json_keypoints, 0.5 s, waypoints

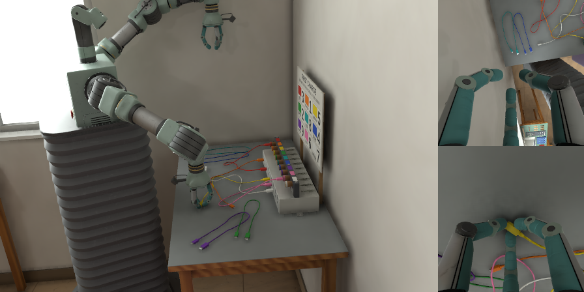R 325 -275 13, 2 2 -100, 70 71 3, 14, tips 0 -16 144, 13 7 144, -13 7 145. L 599 176 527, 0 0 -100, 0 -100 0, 30, tips 0 23 147, 20 -11 147, -20 -11 147. Camera -118 -1737 902, 32 86 -39, 93 -37 -7
{"right": {"points": [322.3, -277.6, 132.8, 313.2, -286.7, 12.3, 336.8, -262.6, 13.4], "thumb": [0.0, -15.8, 144.2], "index": [12.7, 6.9, 144.3], "middle": [-12.6, 6.8, 144.7]}, "left": {"points": [599.6, 176.2, 647.3, 599.3, 151.6, 527.3, 599.3, 201.2, 527.3], "thumb": [0.0, 22.8, 146.9], "index": [19.6, -11.3, 146.7], "middle": [-19.9, -11.5, 146.6]}}

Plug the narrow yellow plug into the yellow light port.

{"right": {"points": [323.5, -277.5, 152.0, 319.7, -281.1, 31.7, 333.7, -266.8, 32.5], "thumb": [0.0, -8.2, 141.6], "index": [2.4, 1.3, 138.8], "middle": [-1.6, 1.4, 139.1]}, "left": {"points": [599.7, 175.9, 647.9, 599.4, 150.7, 527.9, 599.4, 201.2, 528.0], "thumb": [0.0, 23.0, 146.5], "index": [20.2, -11.8, 146.7], "middle": [-20.1, -11.8, 146.7]}}
